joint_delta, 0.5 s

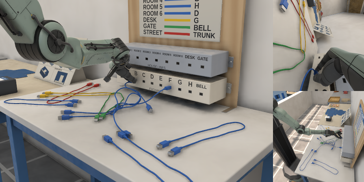R joints -27 31 54 43 -32 -101, 744 415 77, 70 13 -70, 0 98 17, 4, tips 18 36 149, 22 64 151, 8 54 76, -14 51 68. Torso joints 757. Base. Camera 96 -609 366, 53 80 -27, 83 -56 -2

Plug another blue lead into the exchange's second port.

R498483529486494517496t502521495i503480493m500500500r500501500 B500500500
